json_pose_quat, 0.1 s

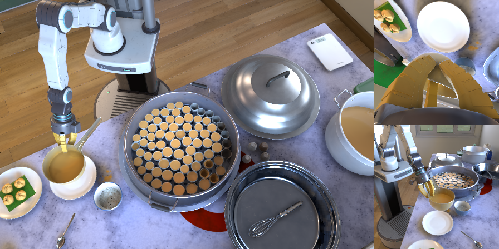R 589 -53 195, 53 -5 -84, -59 69 -42, 8. Camera 947 463 1318, -42 -4 -90, -13 99 2
{"arm": {"position": [0.589, -0.053, 0.195], "rotation": [0.245, -0.372, 0.885, -0.134], "gripper": 0.008}}

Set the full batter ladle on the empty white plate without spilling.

{"arm": {"position": [0.592, -0.079, 0.154], "rotation": [0.242, -0.350, 0.894, -0.139], "gripper": 0.000}}
